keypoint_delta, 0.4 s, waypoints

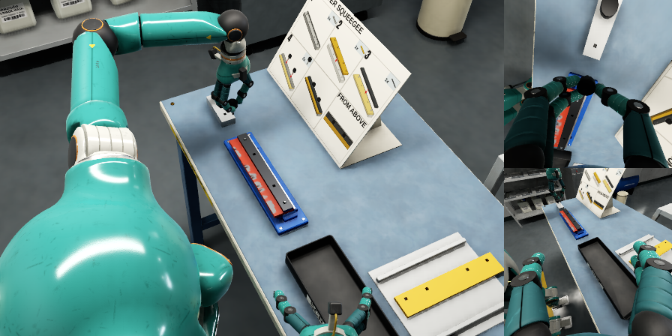R 125 877 434, 4 45 89, 100 -2 -4, 126, tips 0 -75 146, 12 74 147, -12 74 147. L -40 1005 1041, -1 100 0, 76 0 66, 17, tips 0 17 144, 12 -19 146, -12 -15 146. Base. Camera 1120, 0 77 63, 100 -1 0

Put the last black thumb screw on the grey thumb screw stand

R500500500 L477526547493499486508499517t500483492i500515495m500510497 B500500500
